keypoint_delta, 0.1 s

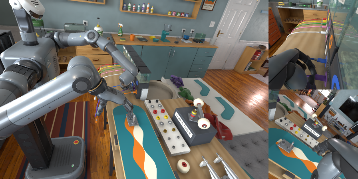R -34 396 407, 0 100 -1, 98 0 21, 96, tips 17 -13 122, 29 106 123, 6 107 125, -18 107 121. L 42 593 870, 52 82 26, 66 -19 -73, 0, tips 14 -38 107, 24 -53 111, 6 -45 64, -14 -43 56. Base. Camera 1570, 7 56 82, 99 -12 0

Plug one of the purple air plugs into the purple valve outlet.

R499500499500499501500499501t500500500 L497499498504499497498501503t505489494i499514490m500500500r500500500 B500500500
